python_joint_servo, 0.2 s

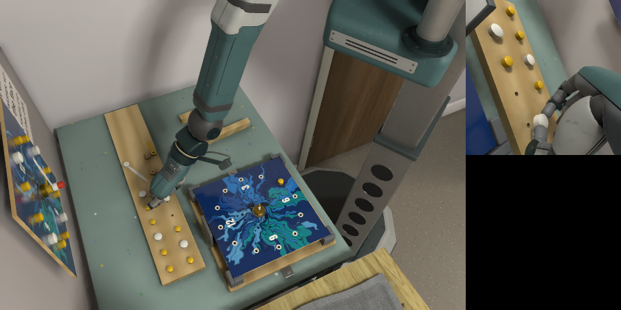R joints -67 76 84 -22 -23, 299 574 26, 26 2 -96, 8 100 4, 5, tips 17 33 106, 18 62 107, 6 44 64. Torso joints 868. Base. Camera -119 861 840, 35 -48 -80, -81 -59 -1
arm.servo_j([-1.174, 1.328, 1.468, -0.388, -0.397])
arm.gripper.move(0.005)
arm.move_thumb(0.017, 0.033, 0.106)
arm.move_index(0.018, 0.062, 0.107)
arm.move_middle(0.006, 0.044, 0.064)
torso.move(0.868)
base.move(0.000, 0.000, 0.000)

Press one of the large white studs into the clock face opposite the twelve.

arm.servo_j([-1.190, 1.257, 1.574, -0.422, -0.399])
arm.gripper.move(0.003)
arm.move_thumb(0.017, 0.034, 0.106)
arm.move_index(0.018, 0.060, 0.106)
arm.move_middle(0.006, 0.044, 0.067)
